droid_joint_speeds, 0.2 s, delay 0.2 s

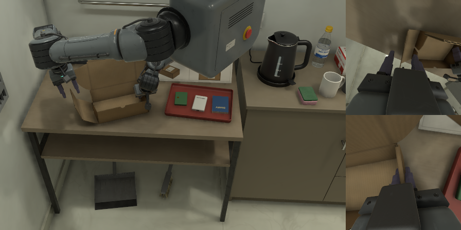R joints 31 13 -84 88 -40 -92 149, 376 -28 36, 52 -29 -80, -49 -87 0, 13. L joints 75 36 -99 72 -69 4 96, 528 244 139, -9 -15 -98, -49 -86 18, 49. Torso joints 487. Base. Camera -608 952 1202, 46 -57 -68, -77 -64 2

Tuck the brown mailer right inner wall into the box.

[0.07, -0.04, -0.06, -0.04, -0.01, 0.06, -0.04, 1.00, -0.03, 0.11, 0.03, 0.08, 0.02, -0.03, 0.08, 0.48, 0.000, -0.015, 0.013, -0.10]
